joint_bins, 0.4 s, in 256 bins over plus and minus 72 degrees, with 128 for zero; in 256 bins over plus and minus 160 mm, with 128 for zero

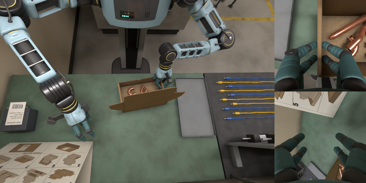R joints 112 49 -117 91 -85 48 17, 629 -219 195, 50 22 -84, -77 -34 -54, 67, tips 19 -42 131, 19 42 131, -19 42 131, -19 -42 131. L joints 50 51 -71 135 -138 96 -5, 387 151 66, 34 5 -94, 16 -99 0, 7, tips 18 10 132, 19 -14 131, -19 -14 131, -19 13 131. Torso joints 719. Base. Camera 667 -48 795, -31 7 -95, 4 100 6

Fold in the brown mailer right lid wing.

128 128 128 128 128 128 128 155 128 128 128 128 128 128 128 128 128 128 128 128 128 128 128 128 128 128 128 0 128 122 125 128 137 124 128 137 124 128 119 124 128 128 128 128
